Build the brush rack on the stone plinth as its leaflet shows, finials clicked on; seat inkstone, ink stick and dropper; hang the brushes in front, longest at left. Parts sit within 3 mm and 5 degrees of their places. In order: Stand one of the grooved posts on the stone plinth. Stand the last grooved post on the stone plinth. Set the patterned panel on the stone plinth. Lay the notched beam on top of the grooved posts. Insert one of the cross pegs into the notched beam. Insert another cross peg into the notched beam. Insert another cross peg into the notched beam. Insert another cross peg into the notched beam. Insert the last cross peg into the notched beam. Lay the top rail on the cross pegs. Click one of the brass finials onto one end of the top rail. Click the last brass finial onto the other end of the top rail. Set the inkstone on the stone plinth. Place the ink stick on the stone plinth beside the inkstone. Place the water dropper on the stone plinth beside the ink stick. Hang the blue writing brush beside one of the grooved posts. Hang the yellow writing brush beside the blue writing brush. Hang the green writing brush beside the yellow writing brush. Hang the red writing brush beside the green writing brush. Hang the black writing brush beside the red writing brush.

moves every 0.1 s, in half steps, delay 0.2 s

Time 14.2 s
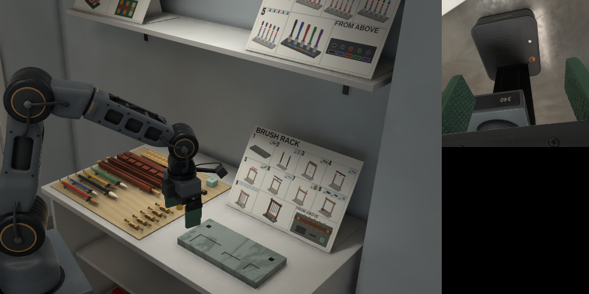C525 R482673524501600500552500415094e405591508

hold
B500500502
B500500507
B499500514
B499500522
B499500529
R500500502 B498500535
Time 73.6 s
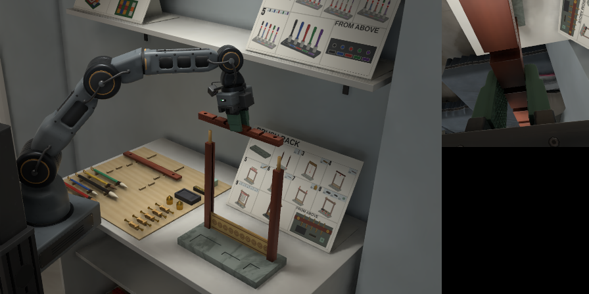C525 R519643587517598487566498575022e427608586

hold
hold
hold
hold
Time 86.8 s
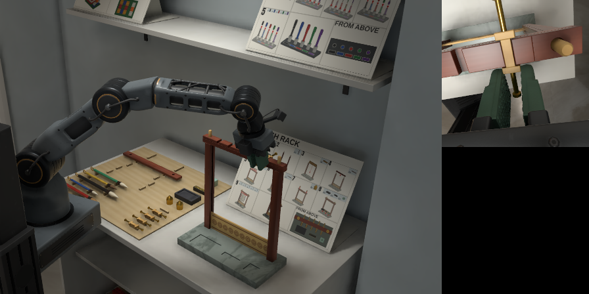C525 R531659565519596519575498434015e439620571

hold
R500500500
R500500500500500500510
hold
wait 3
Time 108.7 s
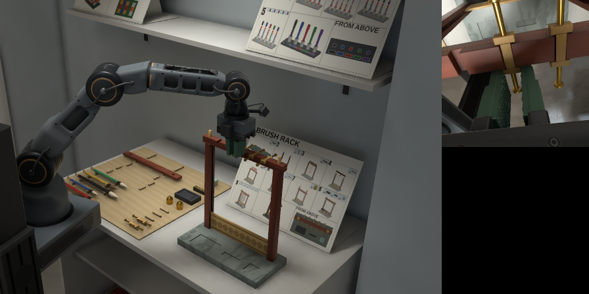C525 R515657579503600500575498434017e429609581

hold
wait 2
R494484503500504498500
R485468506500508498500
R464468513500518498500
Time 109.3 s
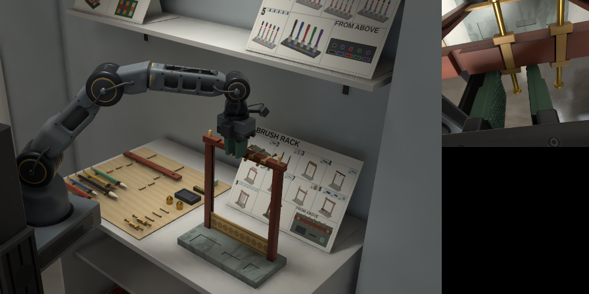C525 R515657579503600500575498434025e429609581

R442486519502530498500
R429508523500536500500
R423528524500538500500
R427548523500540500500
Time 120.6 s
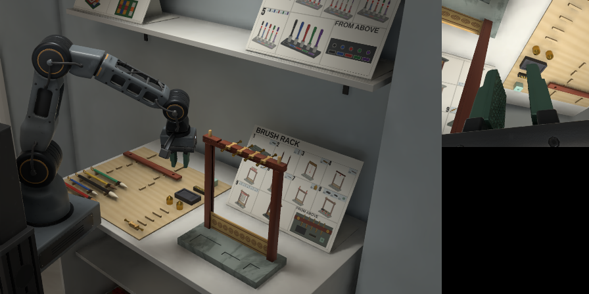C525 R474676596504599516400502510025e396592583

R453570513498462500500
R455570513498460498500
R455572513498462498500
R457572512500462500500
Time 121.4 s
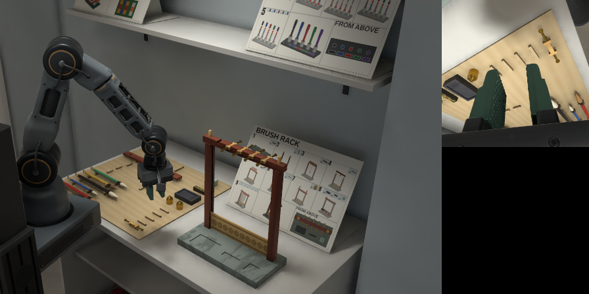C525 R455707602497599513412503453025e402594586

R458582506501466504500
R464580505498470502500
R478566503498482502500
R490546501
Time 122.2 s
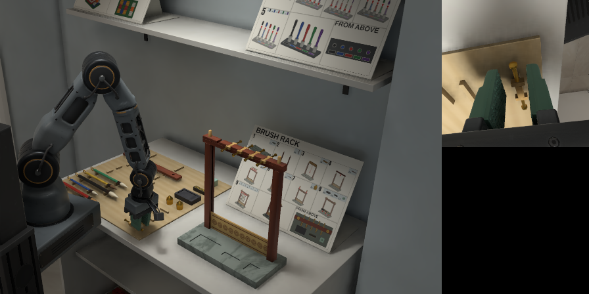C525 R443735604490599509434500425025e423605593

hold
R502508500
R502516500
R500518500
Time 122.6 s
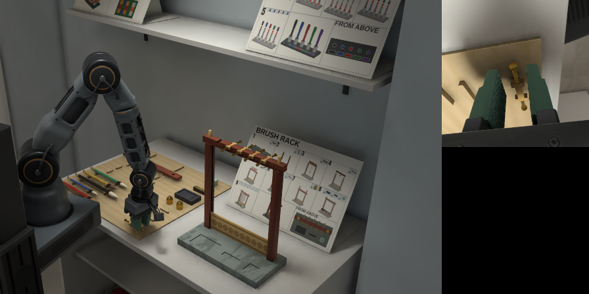C525 R443735604490599509434500425025e423605594

R500516500
R500510500
R500504500
hold
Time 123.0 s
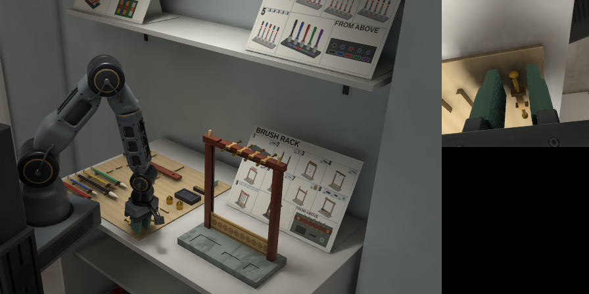C525 R443738604490599509434500425025e426608594

R500500500500500500475
hold
hold
hold
hold
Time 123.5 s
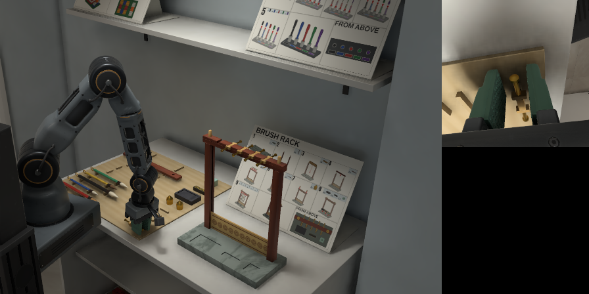C525 R443739604490599509434500425025e427608594

hold
hold
hold
R500484500
R502464500500504498500
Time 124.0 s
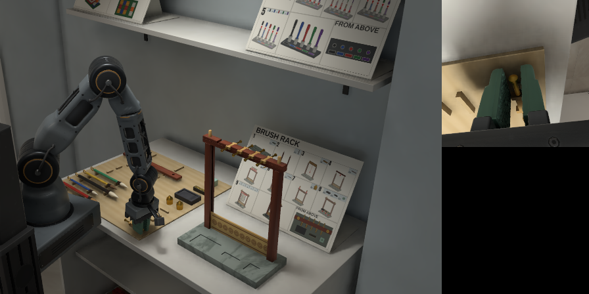C525 R443739604490599509434500425015e427608594

R508446497501514496500
R516434496501524494500
R519426495501532494500
R521424495503536493500
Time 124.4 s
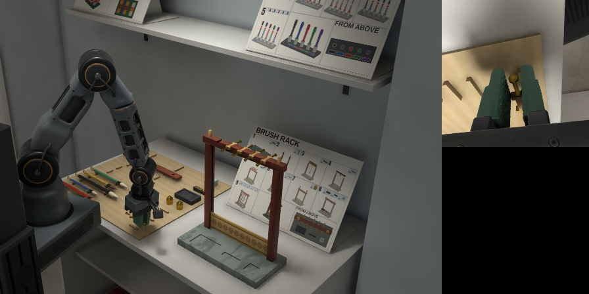C525 R444730604493599511429502430015e421603592

R523426493503536491500
R523428491503536491500
R523428491503536491500
R525428490505536493500
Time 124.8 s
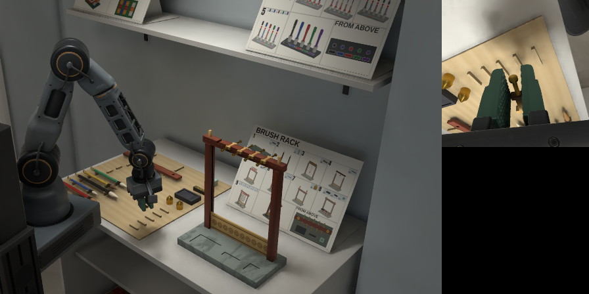C525 R449714602502599513414508450015e405595587

R527430492505536493500
R531430491505536491500
R533428491507534491500
R533426491509534493500
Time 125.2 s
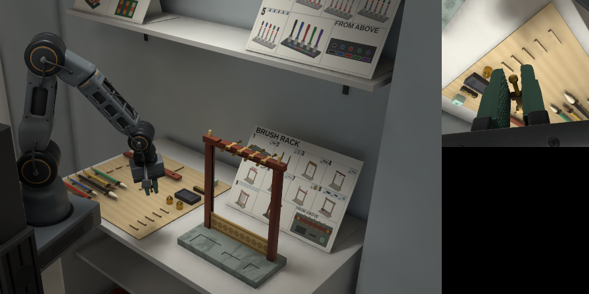C525 R454699600511598515404514476015e391590584

R535424491509534493500
R539424490509534493500
R543422492511534490500
R546422493513534490500
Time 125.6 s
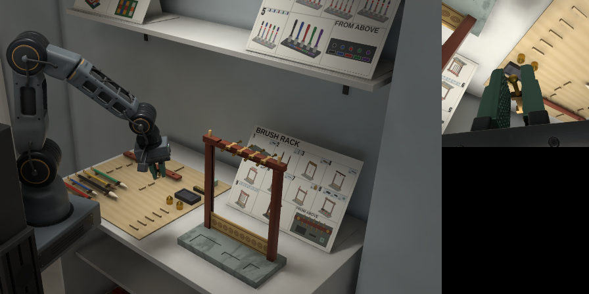C525 R461683598521596517402521502015e381589582

R549418493513534490500
R551420492513532490500
R558422493514532488500
R560426493514532488500
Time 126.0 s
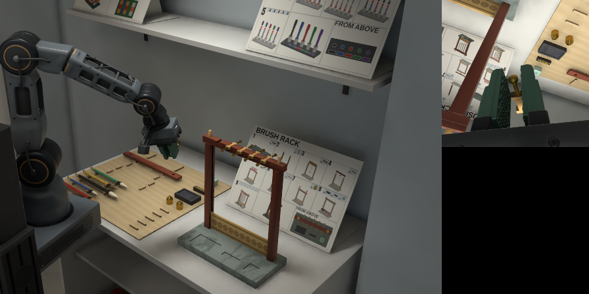C525 R471665596532593519408526528015e377589581

R563434491510534486500
R565446490508534487500
R566466492504534487500
R564486493496534488500
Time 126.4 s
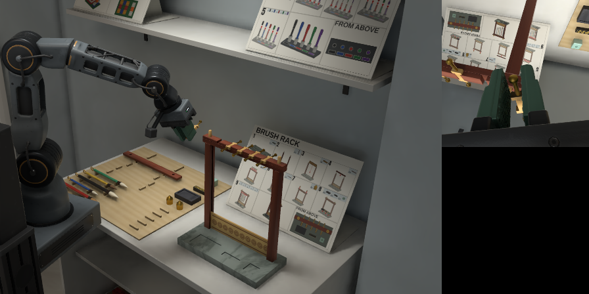C525 R485649594546587516422531555015e380589582

R558512497489528492500
R548532499485522496500
R530540500490514499500
R512536500496506501500
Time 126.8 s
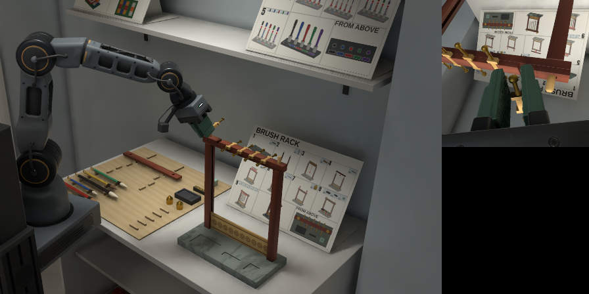C525 R497649593553585503436538567015e387590582

R500520500
hold
hold
hold
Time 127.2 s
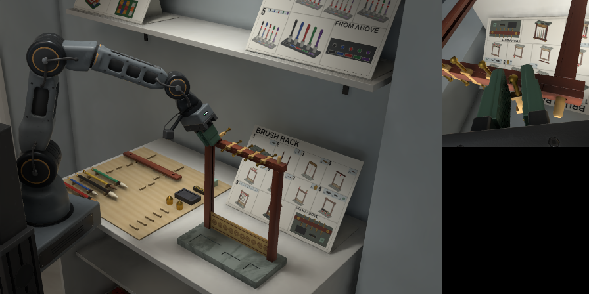C525 R499655593553585498439540569015e393591584

R500504500
R500508500498500500500
R500512500
R500510500
R501506504500498502500
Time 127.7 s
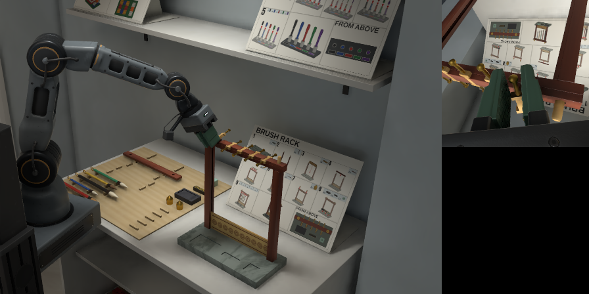C525 R499656593553585497439540568015e393591584

R499502506503498508500
R501500506505496519500
R500500502507496531500
R502504500510496537500
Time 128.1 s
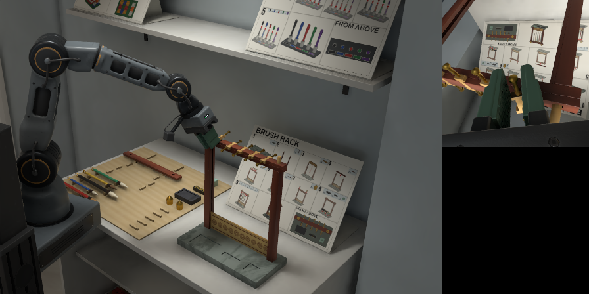C525 R499657594549587499437537568015e394591584

R500504498510496539500
R500504498510496537500
R500504498509498535500
R500504500505500523500
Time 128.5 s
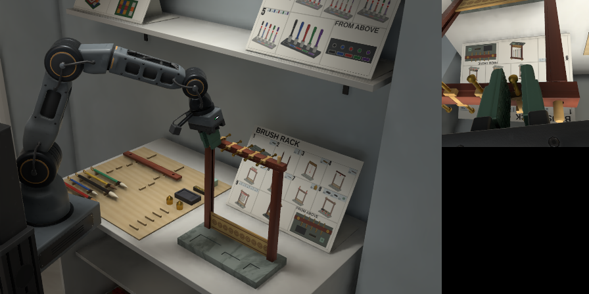C525 R499658593524597506428514568015e403594584

R500502500501500510500
R498500500
hold
hold
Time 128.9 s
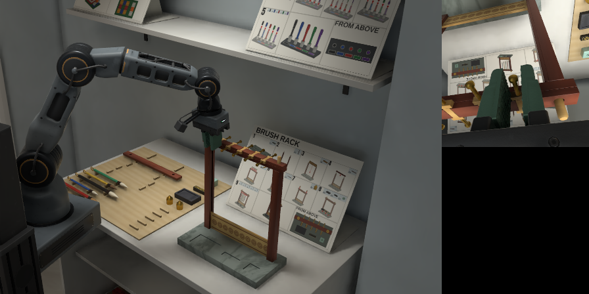C525 R499658593510599510426501567015e411597584

R500500500500500500510
hold
hold
hold
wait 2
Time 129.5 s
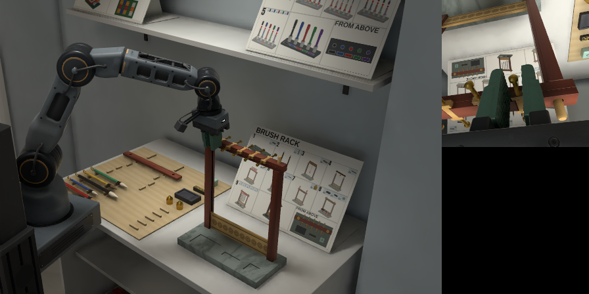C525 R499658593510599510426501567025e411597584

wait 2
R494486501500500498515
R485472506497498496500
R457468521493492493500
R433476536491484491500
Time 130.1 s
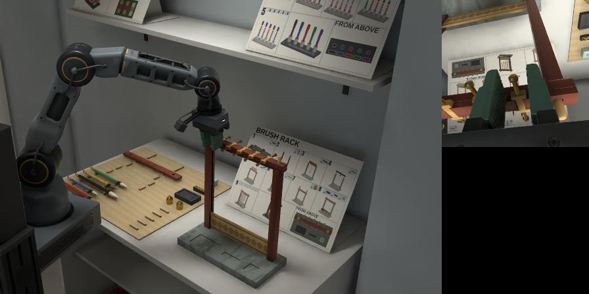C525 R499657593510599509426501567025e410597584

R421490552487476492500
R423508564485472494500
R430528575486468498500
R437538578488466502500
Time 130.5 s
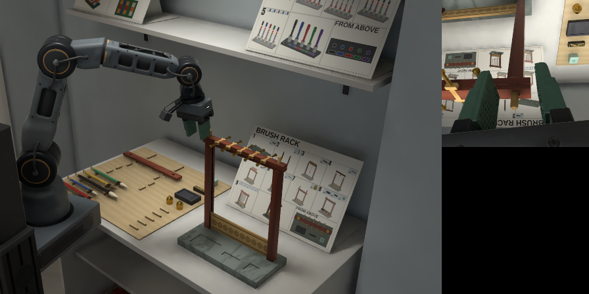C525 R487652600516599504420510559040e397592585

R445546581489466506500
R454550584489466506500
R460554587489466506500
R467554588489466506500
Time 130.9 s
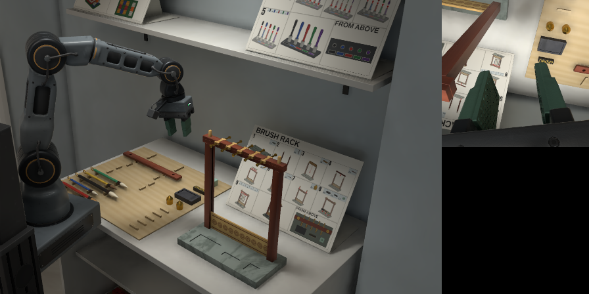C525 R473660617515599498408515536040e390590587

R470556587491466507500
R473556589491466507500
R475556589493468505500
R475558591495468505500
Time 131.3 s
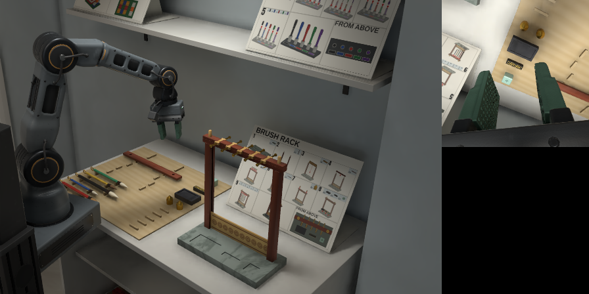C525 R466672636512599493401513511040e395592594

R477558588495470505500
R477558588495470505500
R477560588495470505500
R476560586497472505500
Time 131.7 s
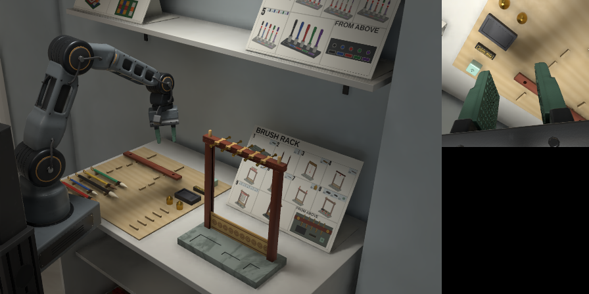C525 R460684655510599489401509487040e402597607

R474562587497472505500
R472562587498472502500
R472562585498472502500
R472562585499472504500
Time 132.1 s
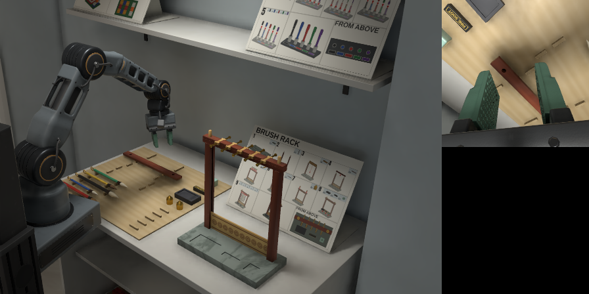C525 R455697674509599488406504465040e406607621

R472564583499472504500
R470564581500470502500
R468564584500470502500
R468564582500470502500
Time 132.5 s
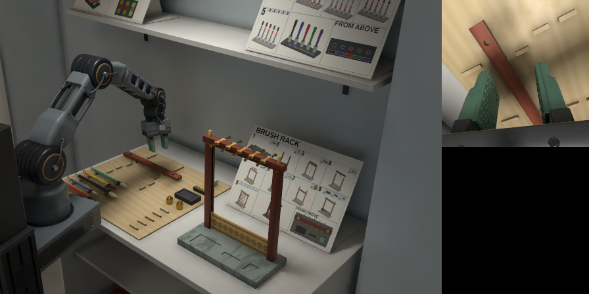C525 R449710692510599487415501447040e407619635

R470566573502474502500
R476564558502478502500
R487554534502486502500
R496540515
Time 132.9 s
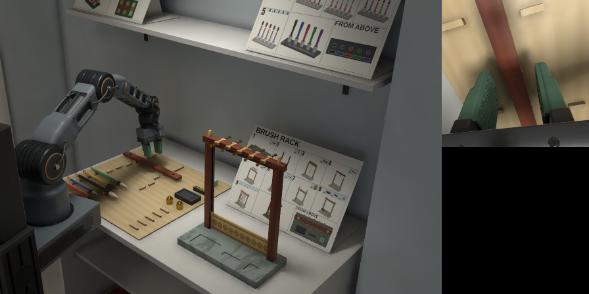C525 R442724709511599489429500430040e406635647

R502518502
R502506500
hold
hold
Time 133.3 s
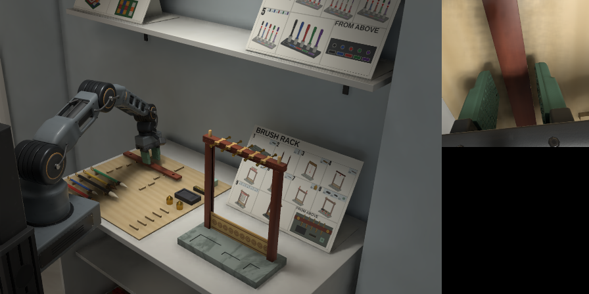C525 R440733714511599491433500425040e406643650

R500508500
R500518500
R500522500
R500518500
R500510500
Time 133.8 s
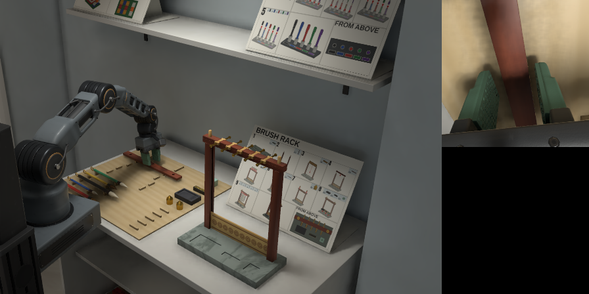C525 R440735714511599491433500426040e406644651

R500504500
hold
R500500500500498500460
hold
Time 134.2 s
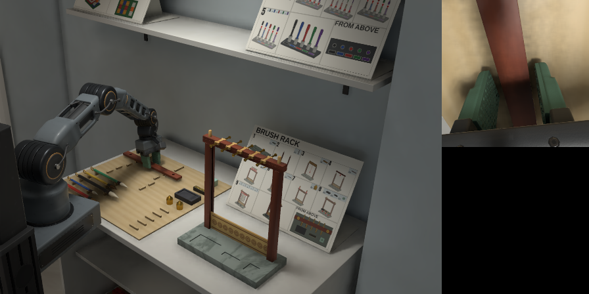C525 R440737714511599491433500426040e406646651

R500500500500500500500
hold
hold
hold
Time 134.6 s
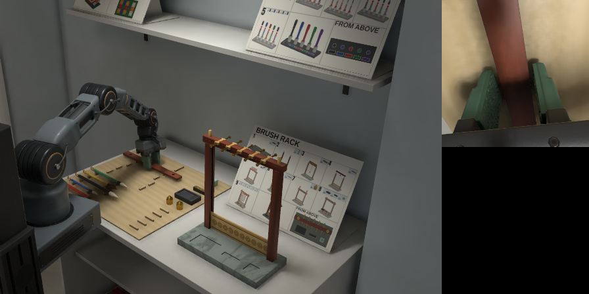C525 R440737714511599491434500425032e406646651

hold
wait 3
R500482500
R503464495
R513444476500498498500
